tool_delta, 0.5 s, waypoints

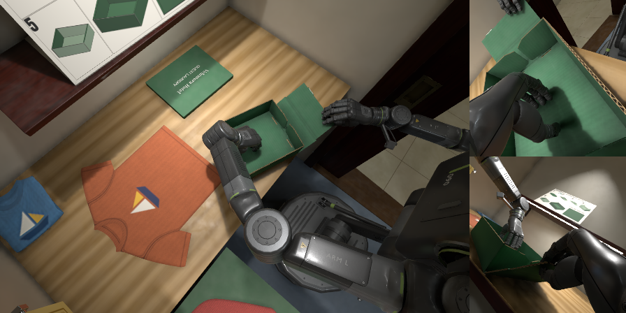R 360 757 422, -80 60 4, -60 -80 3, 2, tips 15 39 124, 21 53 125, 5 59 125, -12 65 122, -28 55 109. L 94 839 341, 0 100 1, -88 0 -48, 41, tips 14 -17 125, 21 -74 126, 4 -73 125, -13 -73 122, -27 -75 109. Base. Camera 857, 6 93 36, 100 -6 0

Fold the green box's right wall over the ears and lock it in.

R495513492500500501505t500497499i500503500m500502500r500504500l500503500 L504502514499501500503t501501501i500497501m500500500r500501500l500500500
